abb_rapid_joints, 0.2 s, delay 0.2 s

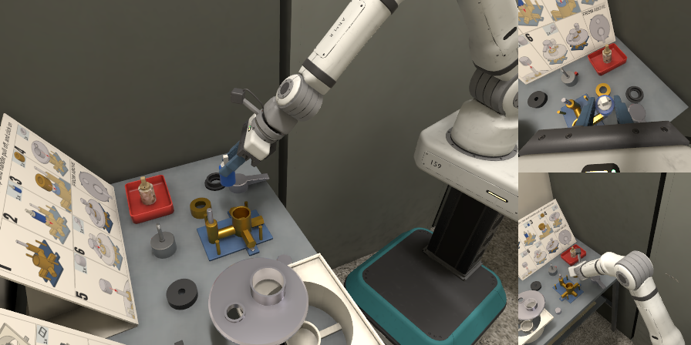R joints 19 32 107 -88 16 -75, 658 -268 144, 50 -46 -74, -67 -75 1, 33. Torso joints 498. Base. Camera 975 290 633, -46 -63 -63, -80 60 -3
MoveAbsJ [18.8,32.4,107.3,-88.2,15.7,-75.0], vmax, fine, tool0;
g_MoveTo 33.4;
Set_torso [498.2];
Set_base [0.0,0.0,0.0];

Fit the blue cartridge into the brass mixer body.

MoveAbsJ [13.3,32.8,109.7,-101.0,13.4,-64.6], vmax, fine, tool0;
g_MoveTo 0.0;
Set_base [-0.2,0.0,0.0];
